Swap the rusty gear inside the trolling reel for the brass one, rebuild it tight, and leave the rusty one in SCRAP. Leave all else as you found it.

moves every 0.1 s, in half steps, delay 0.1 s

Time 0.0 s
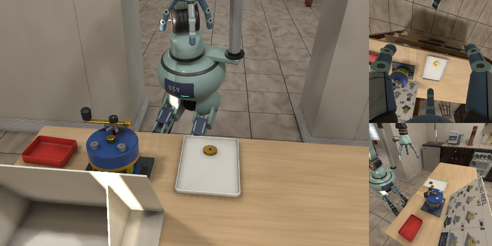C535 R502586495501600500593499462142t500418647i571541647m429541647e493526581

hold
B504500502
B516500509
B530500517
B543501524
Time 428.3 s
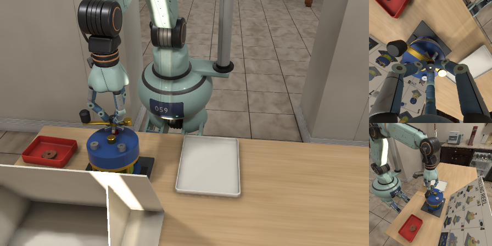C535 R455619430500600500600500502016t500483646i515509646m487508645e471540513

R500498502498610500500
R500498502500612500500
R500498502500612500500
R500498502498612500500
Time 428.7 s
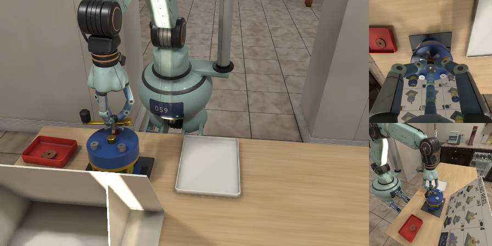C535 R455619430500600500568500426016t500483646i515508646m487508646e471540514

R502498502498612500500
R502498502498612500500
R502498500500612500500
R502498500500612498500
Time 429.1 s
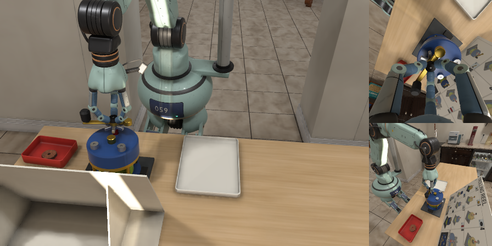C535 R455619430499600500489500401016t500483646i515509646m487508646e472540514

R502498500498606500500
R502498500498592500500
R502498500498572500500
R502498500498566500500
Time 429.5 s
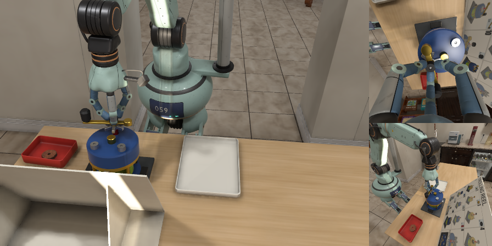C535 R455619430500600500430500429016t500483646i514509646m487508646e471540514

R502498500500564500500
R502498498500564500500
R502498498498562500500
R502498498498562500500t500514493m515490491
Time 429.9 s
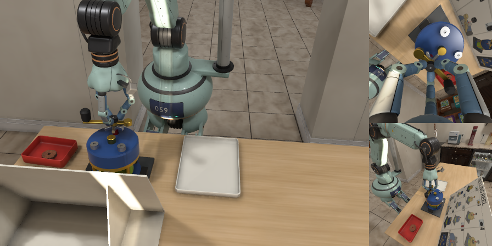C535 R455619430500600501403500477016t500483646i515508646m487508646e471540513

R502498498498564500500
R502498498498564500500
R502498498500564500500
R502498498500564500500
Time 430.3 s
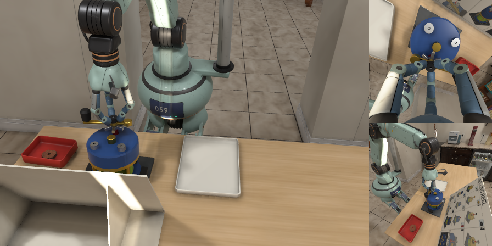C535 R455619430500600500403500524017t500483646i515508646m488509646e471539514

R500498498498560500500m513486490
R500498500498544500500
R500498500500530500500i482496491m512482490
R500498500500524500500
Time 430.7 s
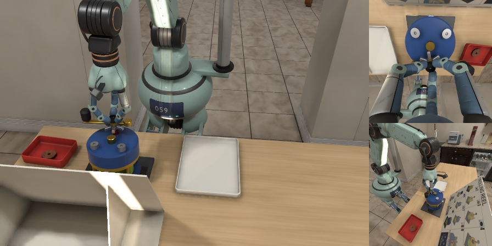C535 R455619430500600500419500559016t500484645i516504645m489512646e471540514

R502498500500522500500i480498491m511480490
R502498500500522500500
R500500500500498500500i480499491m510479490
hold
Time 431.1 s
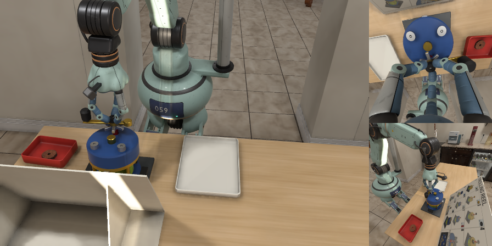C535 R455619430500600500429500570016t500484645i515505645m489512646e471540514

hold
Ri481499491m510479490
hold
Rt500512494i484498492m509481491
Rt500505498i493499497m505493497
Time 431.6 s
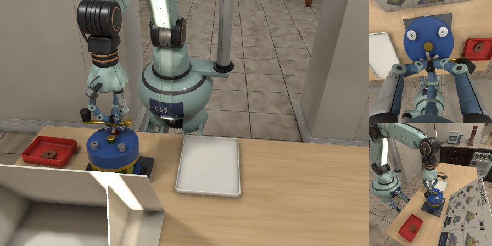C535 R455619430500600500425500566016t500484646i514506645m487511646e471540514

Rt500499500i501500500m500501500
Rt500497500i503501500m498501500
Rt500496500i504502500m496502500
R500500500t500485500i512509500m485506500
Rt500475501i522515501m474511500
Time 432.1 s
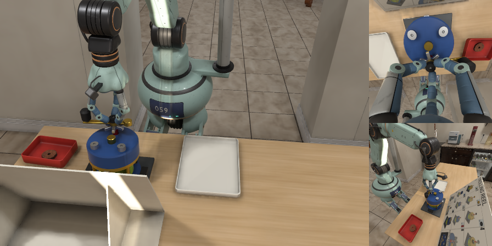C535 R455619430500600500425500566021t500481646i517507646m486513647e471540514

Rt500466501i529519501m468515500
Rt500463500i533520500m466517499
Rt500462500i534520500m466518500
Rt500476500i525515499m475514499
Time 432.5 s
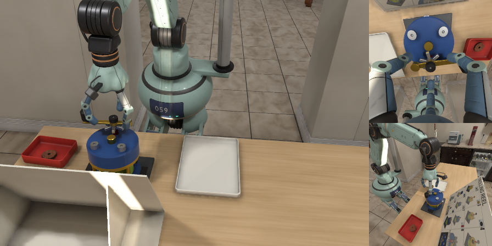C535 R455619430500600500425500567091t500445647i546526647m454527647e471540514

Rt500487499i514509499
Rt500495499
hold
hold
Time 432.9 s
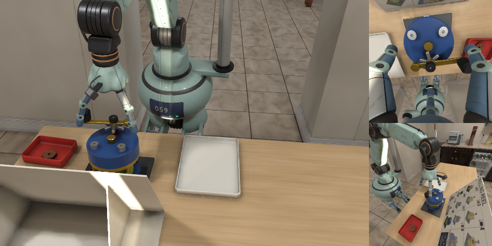C535 R455619430500600500425500567142t500420647i571540647m430541647e471540514

hold
R500498500
R500482500
R500460500
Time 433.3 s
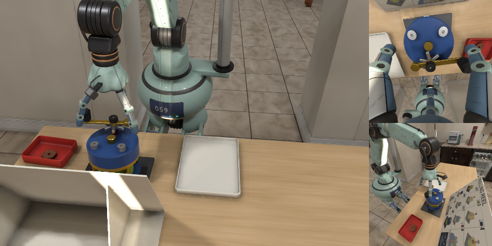C535 R455619430500600500425500567142t500418647i571541647m429541647e471540514

R500432500
R500408500
R501398506
R503400512
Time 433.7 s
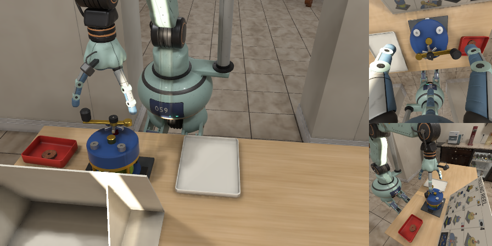C535 R455602430500600500425500566142t500418647i571541647m429541646e472538515

R505434523
R508470533
R506492525
R502498510
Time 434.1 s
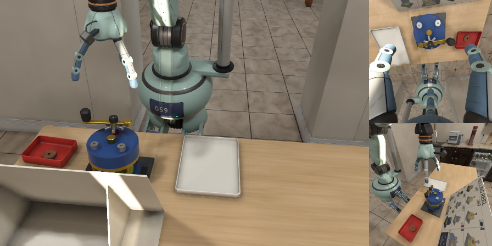C535 R456590436500600500425500566142t500418647i571541647m429541646e473535520

hold
hold
hold
hold
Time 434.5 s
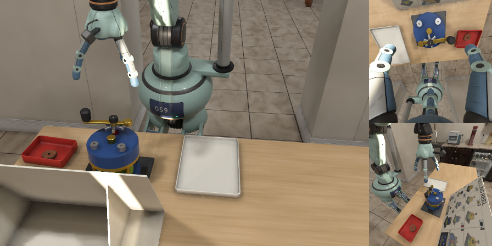C535 R456590436500600500425500566142t500418647i571541647m429541646e473534521

hold
hold
hold
hold
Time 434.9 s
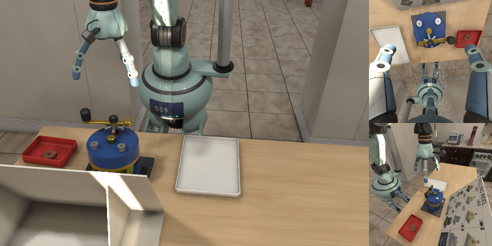C535 R456590436500600500425500566142t500418647i571541647m429541646e473534521

hold
hold
hold
hold
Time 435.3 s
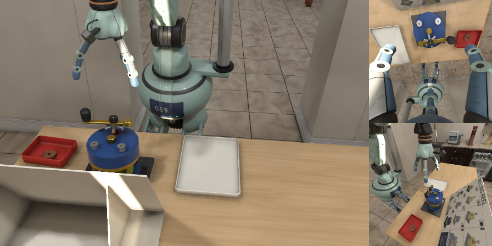C535 R456590436500600500425500566142t500418647i571541647m429541646e473534521

done
